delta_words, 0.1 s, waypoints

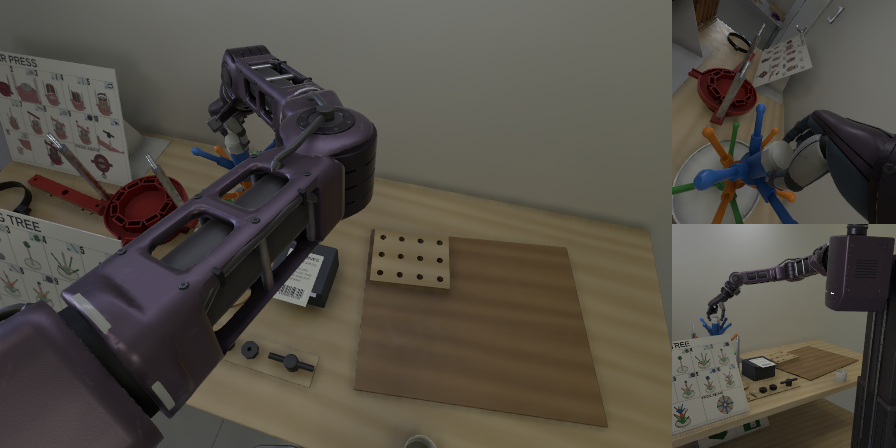R -215 480 526, 2 100 0, -75 1 66, 24, tips 12 14 104, 13 66 105, 6 37 56, -8 33 51, -18 33 46. Base. Camera 747, -4 83 56, 100 5 0

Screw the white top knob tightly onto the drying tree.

R away 1 ccw 23 close 7t501506500i500497500m500500506r500501504l500500504 B501500500
